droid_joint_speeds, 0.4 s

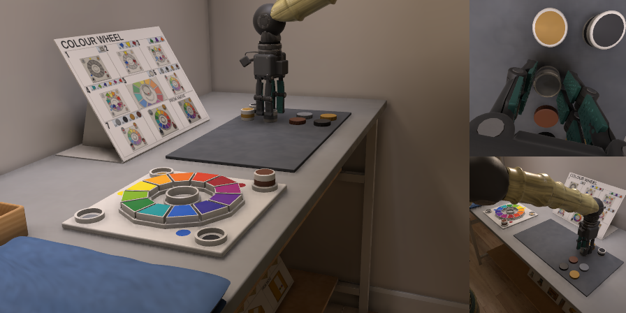R joints 126 50 26 79 -58 -64 14, 807 -580 46, 0 1 -100, -11 -99 -1, 41. Torso joints 552. Camera 143 639 343, 52 -80 -30, -85 -53 -3

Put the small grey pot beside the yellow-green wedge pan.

[0.05, 0.00, 0.00, 0.01, 0.00, -0.04, 0.00, 0.72, 0.000]
